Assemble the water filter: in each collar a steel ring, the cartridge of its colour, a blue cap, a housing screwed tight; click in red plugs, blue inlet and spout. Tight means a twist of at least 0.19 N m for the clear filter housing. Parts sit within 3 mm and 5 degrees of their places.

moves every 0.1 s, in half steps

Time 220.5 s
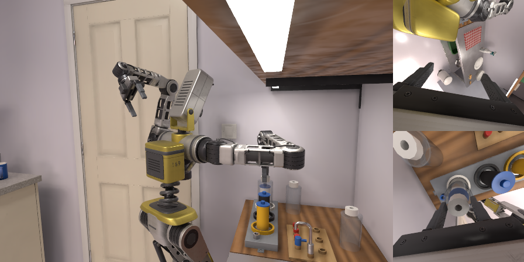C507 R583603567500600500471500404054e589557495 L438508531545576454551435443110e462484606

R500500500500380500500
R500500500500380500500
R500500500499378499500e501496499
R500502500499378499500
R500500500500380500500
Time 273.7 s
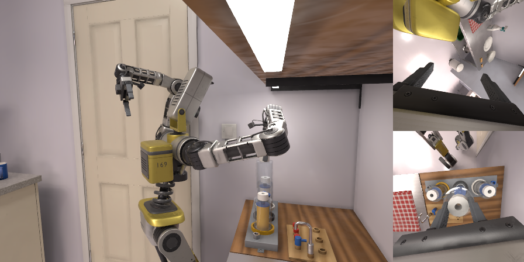C507 R574570539483599502515500599043e565537471 L426508539529576442530435430110e472483603

R500530503
R500538500
R500542500
R500552500
R500564500
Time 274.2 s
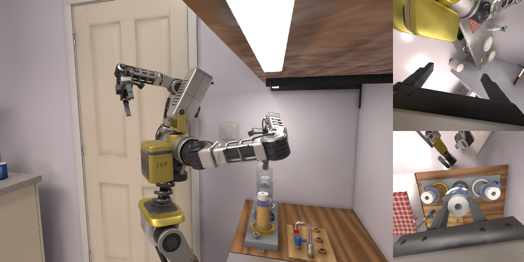C507 R574581540483599502515500599043e565542470 L426508539529576442530435430110e472483603

R501572499
R501572499e498522490
R500560500e498516493
R500546500e500514497
R500536500e500510497
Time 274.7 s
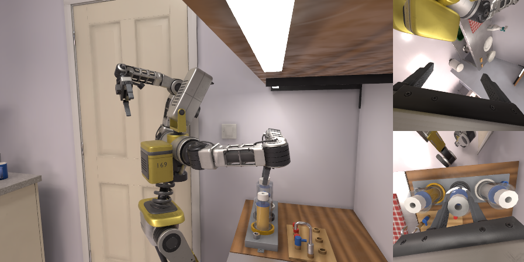C507 R574598539483599502515500599043e565547468 L426508539529576442530435430110e472484603

R499528499
R500516500
hold
hold
hold
R500500500
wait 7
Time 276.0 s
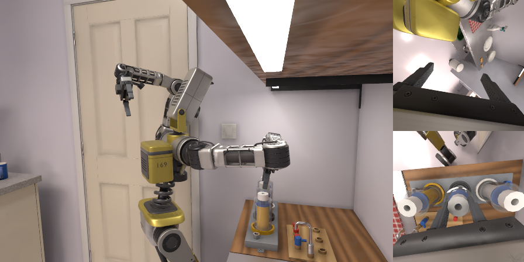C507 R574601539483599502515500599043e565548468 L426508539529576442530435430110e472484603

R500500500500500500511
hold
hold
hold
R500500500500496500500
R500502500500486494500
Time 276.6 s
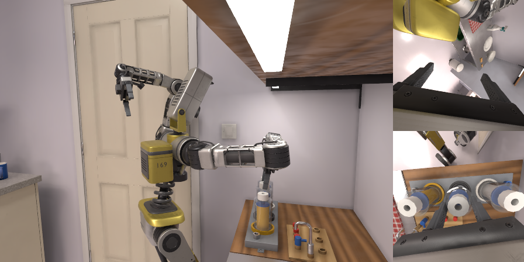C507 R574601539483599502514500599054e565548468 L426508539529576442530435430110e472484603

R500504500498474487500
R500504500498468484500
R500502500500468483500
R501500499500470483500
R501500499501474487500
